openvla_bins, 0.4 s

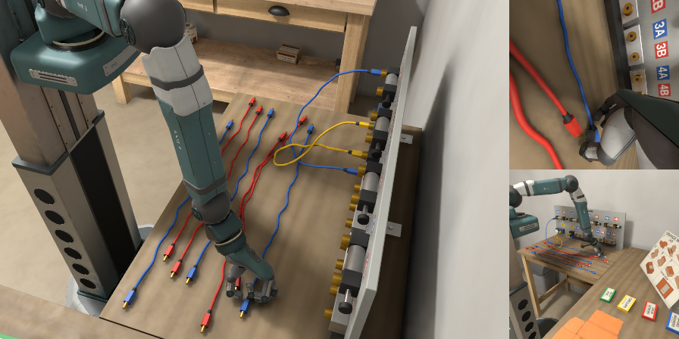R -15 282 949, -20 94 27, 98 21 2, 12, tips 18 28 106, 17 66 108, 6 43 74. Base. Camera 874, 0 -71 -71

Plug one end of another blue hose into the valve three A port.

128 129 129 128 128 128 15 128 132 128 128 125 128 128 128 128 128 128 128
